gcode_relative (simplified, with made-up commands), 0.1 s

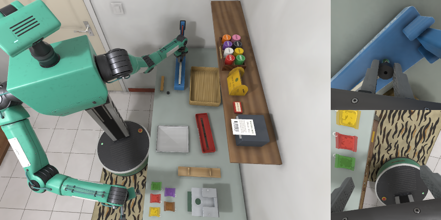R 570 74 195, 0 0 -100, 0 -100 0, 110. L -320 752 92, 1 0 -100, -20 98 0, 23. Base. Camera 678 285 1229, -45 13 -88, 35 94 -4

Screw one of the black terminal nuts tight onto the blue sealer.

T2 G91 G1 X0.4 Y0.1 Z0.0 A-0.1 B0.0 C-12.1 S0.1
